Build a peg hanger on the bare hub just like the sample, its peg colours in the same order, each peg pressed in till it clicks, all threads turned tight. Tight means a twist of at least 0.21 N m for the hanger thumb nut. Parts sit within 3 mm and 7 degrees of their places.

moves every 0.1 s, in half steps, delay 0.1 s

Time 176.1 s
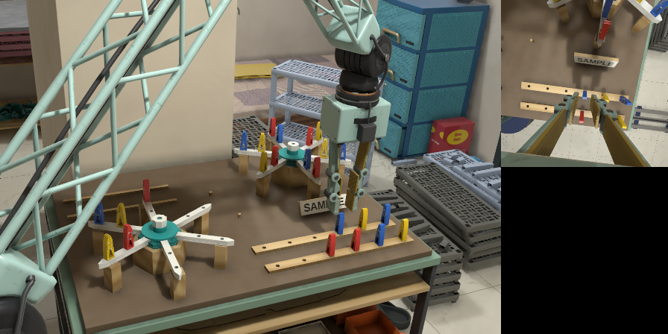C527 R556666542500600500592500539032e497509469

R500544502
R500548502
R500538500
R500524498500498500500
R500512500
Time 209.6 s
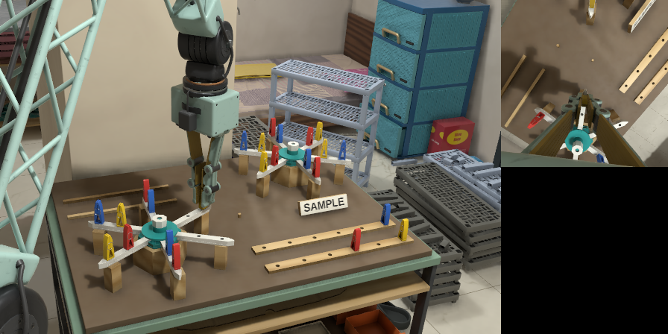C527 R479663537500600500578500438011e454488465

hold
hold
hold
R500498500
R500486500
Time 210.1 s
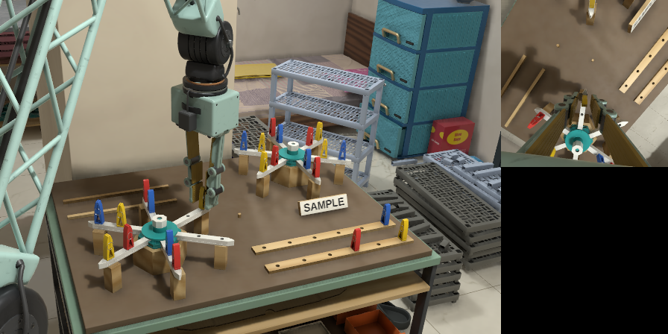C527 R479663537500600500578500438032e454488465

R500468498
R502442498500498500500
R512430498500494500500
R543448495500484500500
R574480491498474500500
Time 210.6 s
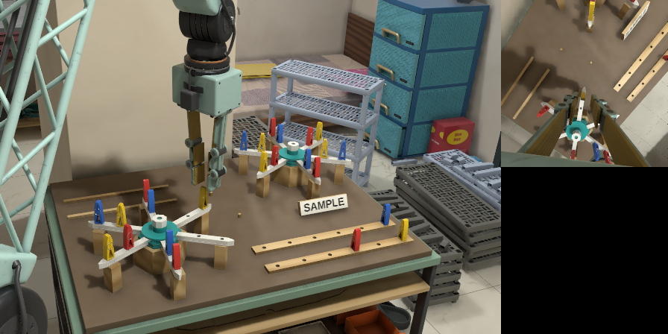C527 R483649536501600501582500442032e453482456

R601504487498464502500
R614514485500460500500
R620522482500458500500
R618524484500456498500
R620526484501456496500
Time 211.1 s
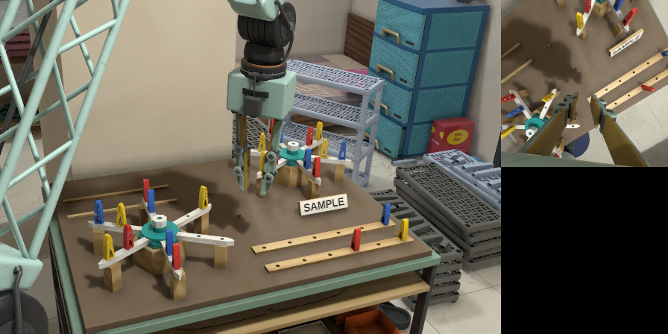C527 R513653532498600500597502477032e470488458

R618526482499458494500
R618524484499458494500
R618524484501458496500
R618526484501458496500
R614526485501460494500
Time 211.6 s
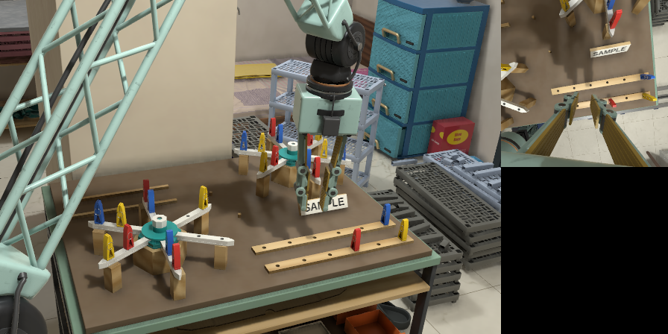C527 R542658528498600500599502513032e486495459

R595524486501466494500
R575522487501472494500
R550520494501482494500
R529518496501490496500
R510514500
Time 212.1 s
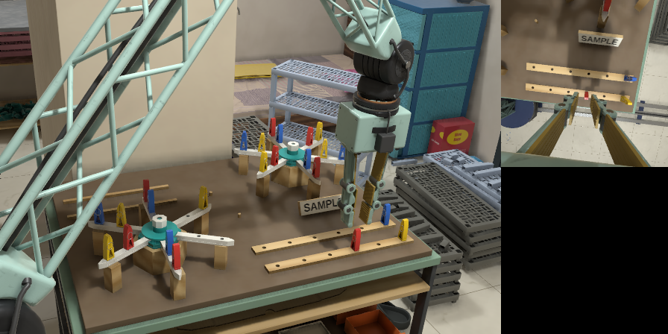C527 R562664526498600500593502538032e500504460

R504510501
hold
hold
R498500500500500498500
hold
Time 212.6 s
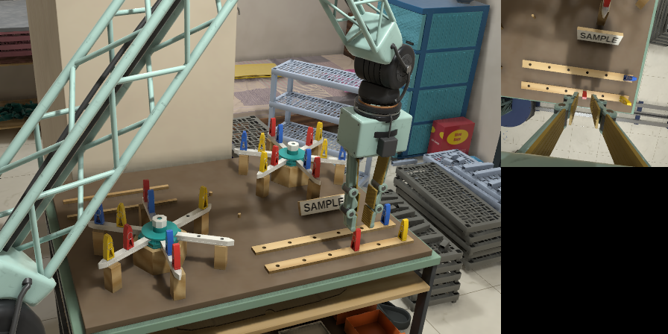C527 R563666526500600500592500539032e501505461

hold
R500514502
R500530502
R500544500
R500546500
